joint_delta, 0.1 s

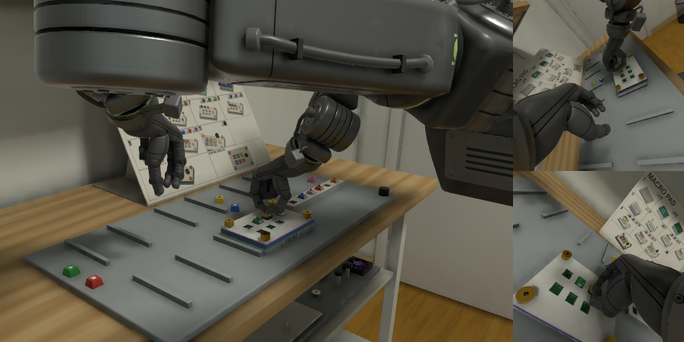R joints 104 3 -124 120 49 -76 135, 408 43 43, 4 5 -100, 100 -6 3, 0, tips 15 32 90, 16 44 92, 6 37 52, -8 34 48, -17 32 45. L joints 116 72 -123 114 118 -50 -43, 446 242 139, 0 0 -100, -33 95 0, 21, tips 13 -23 104, 20 -56 106, 5 -57 105, -9 -34 55, -18 -33 50. Torso joints 670. Base. Camera -41 673 361, 58 -76 -30, -79 -61 3

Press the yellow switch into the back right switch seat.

R497499498497498501500500t501506497i501493496m500500500r500500500l500501500 L500500500500500500500501t500500500i500500500m500500500r500500500l501500499
